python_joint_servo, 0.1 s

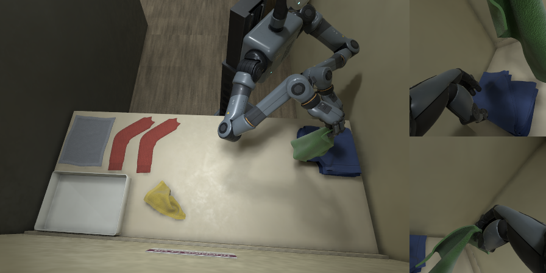R joints 22 64 18 143 51 -91 43, 500 -290 447, 48 0 -87, 87 0 48, 0, tips 18 47 119, 25 61 125, 6 58 124, -13 54 121. L joints 66 28 -66 124 29 -105 88, 476 -87 230, 14 -1 -99, -99 9 -14, 43, tips 17 -17 124, 26 -76 125, 6 -77 124, -15 -77 121. Torso joints 643. Base. Camera 382 -841 1196, -28 27 -92, 75 66 -4
right.servo_j([0.387, 1.115, 0.307, 2.495, 0.893, -1.590, 0.758])
right.gripper.move(0.000)
right.move_thumb(0.018, 0.047, 0.119)
right.move_index(0.025, 0.061, 0.125)
right.move_middle(0.006, 0.058, 0.124)
right.move_ring(-0.013, 0.054, 0.121)
left.servo_j([1.155, 0.483, -1.155, 2.171, 0.499, -1.835, 1.537])
left.gripper.move(0.043)
left.move_thumb(0.017, -0.017, 0.124)
left.move_index(0.026, -0.076, 0.125)
left.move_middle(0.006, -0.077, 0.124)
left.move_ring(-0.015, -0.077, 0.121)
torso.move(0.643)
base.move(0.000, 0.000, 0.000)

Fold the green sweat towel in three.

right.servo_j([0.390, 1.116, 0.308, 2.500, 0.895, -1.593, 0.761])
right.move_thumb(0.021, 0.069, 0.107)
right.move_index(0.023, 0.039, 0.115)
right.move_middle(0.006, 0.049, 0.120)
right.move_ring(-0.013, 0.055, 0.121)
left.servo_j([1.154, 0.486, -1.154, 2.179, 0.498, -1.839, 1.538])
left.gripper.move(0.042)
left.move_thumb(0.017, -0.018, 0.124)
base.move(-0.024, -0.001, 0.063)
